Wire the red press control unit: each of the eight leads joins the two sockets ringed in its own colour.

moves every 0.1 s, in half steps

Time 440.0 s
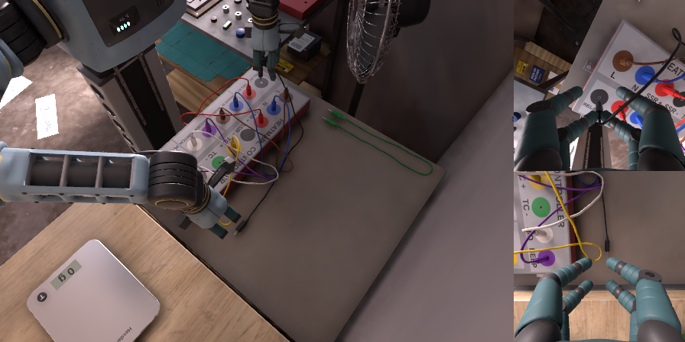C559 R474659315513598516576500435019t519483631i519517631m481517631r481483631e392588309 L501663419503600499482499402044t519530631i519470631m481492626r481509627e525608492

hold
hold
R523504519 L502506501499500502500
R550514537 L504512501498500506500
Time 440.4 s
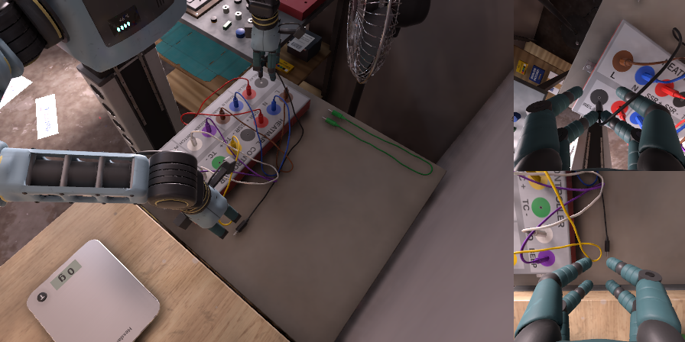C559 R474659315513598516576500435019t519483631i519517631m481517631r481483631e392588309 L501663419503600499482499402044t519530631i519470631m481492626r481509627e525608492

R579528558 L507516501
R593544569 L506514502499500504500
R581566559e594526524 L502512501
R553582542500502497500e573534520 L499510502
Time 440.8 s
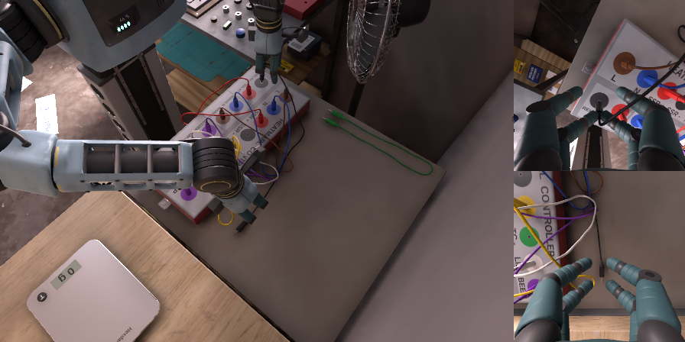C559 R488666325512598516576501436019t519483631i519517631m481517631r481483631e407591312 L502666419500600498482498402044t519530631i519470631m481492626r481509627e524609493

R527582521500502497500
R508572509
R500546503
hold
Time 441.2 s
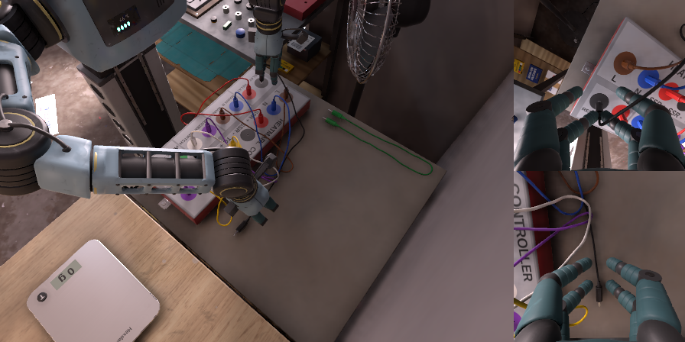C559 R492677327513598516576500435019t519483631i519517631m481517631r481483631e413596314 L502667419500600498482498402044t519530631i519470631m481492626r481509627e524609493

R497506500
hold
hold
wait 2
R497502500 L497500500
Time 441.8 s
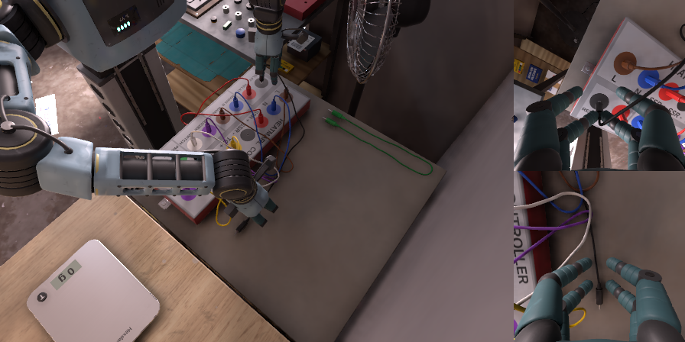C559 R492679327514598516576500435019t519483631i519517631m481517631r481483631e413596313 L502667419500600498482498402044t519530631i519470631m481492626r481509627e524609493

R498512499 L494506501
R497522498500502500500 L493514502
R490520490 L493520502
R481514482 L496524502
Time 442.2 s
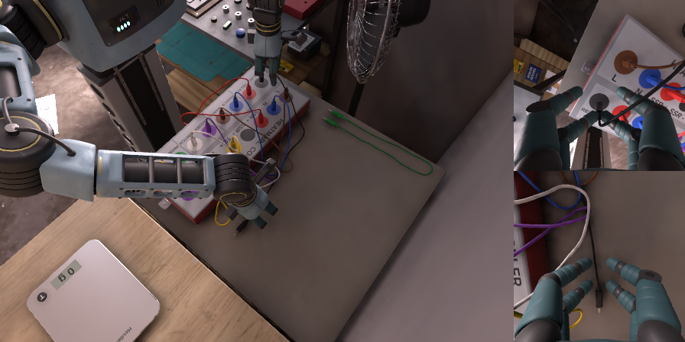C559 R491682327514598516575500434019t519483631i519517631m481517631r481483631e413598314 L501668419500600498482498402044t519530631i519470631m481492626r481509627e524610493

R474506474 L496524502
R473504473 L496524502
R479506478 L499518502
R486508486 L499516502
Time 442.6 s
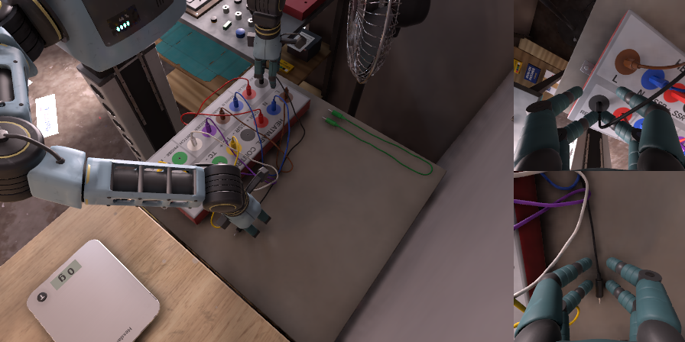C559 R487683323514598516575500434019t519483631i519517631m481517631r481483631e410598312 L501670419499600498482498402044t519530631i519470631m481492625r481509626e524610493

R495508493
hold
hold
hold
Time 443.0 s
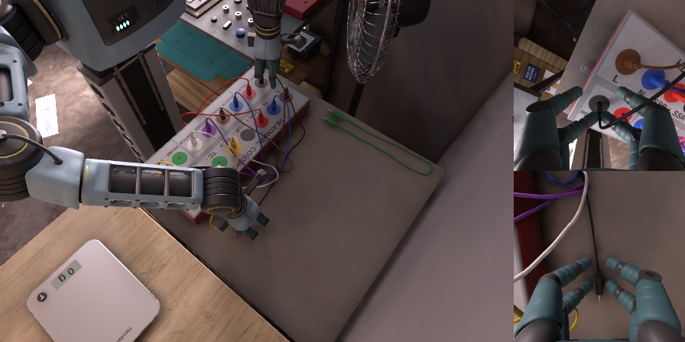C559 R487683322514598516575500434019t519483631i519517631m481516631r481483631e409599312 L501670419499600498482497402044t519530631i519470631m481493625r481509626e524610493

Rt500505500i500495500m500496500r500504500 L499508502
R498508499 L499502502
Rt500505500 L499498502
Rt500505500i500495500m500496500 L499496502
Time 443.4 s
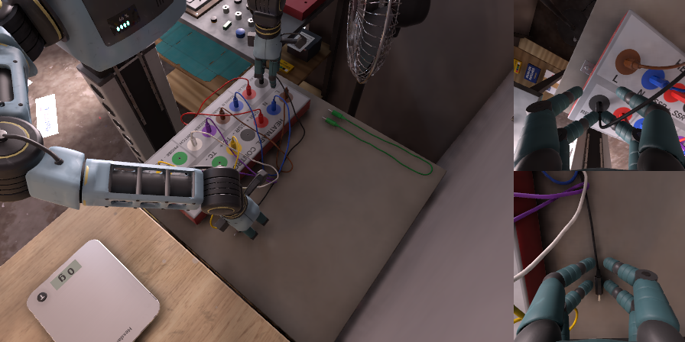C559 R487683322513598516575500434010t519487631i519513631m481514631r481483631e409599312 L501670419499600498482498402044t519530631i519470631m481493625r481509626e524610493

Rt500505500i500495500m500496500 L499496502
Rt500505500m500496500r500499500
Rt500505500i500495500m500496500r500500501
Rt500505500i500495500m500496500r500500501
